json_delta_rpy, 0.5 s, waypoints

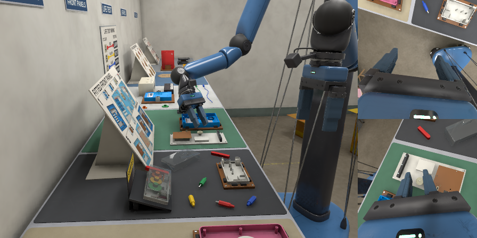R 515 -68 857, -3 70 -71, 100 5 1, 29. L 493 404 1007, 11 5 -99, -34 -94 -8, 94. Base. Camera 1050 813 1227, -42 -85 -32, -89 45 -2

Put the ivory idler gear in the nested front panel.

{"right": {"position": {"x": 2.1, "y": 0.3, "z": -22.5}, "rotation": {"roll": 0.0, "pitch": 0.5, "yaw": -0.5}}, "left": {"position": {"x": 0.5, "y": 0.1, "z": -0.3}}}
